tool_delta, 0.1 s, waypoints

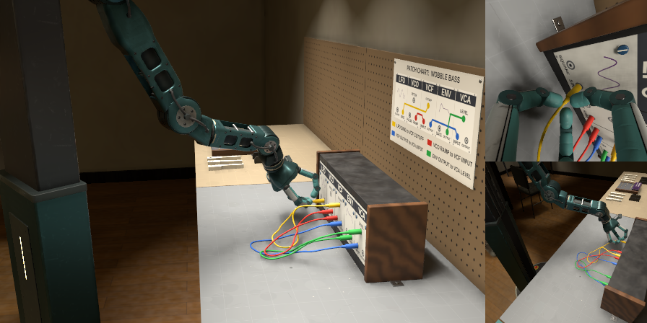R 190 525 1430, 73 69 -5, 42 -51 -75, 13, tips 0 -14 136, 13 7 136, -13 7 136. Base. Camera 576, -1 27 96, 100 2 0

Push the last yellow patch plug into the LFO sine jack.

R501501502500501500492t500505500i496498500m504498500
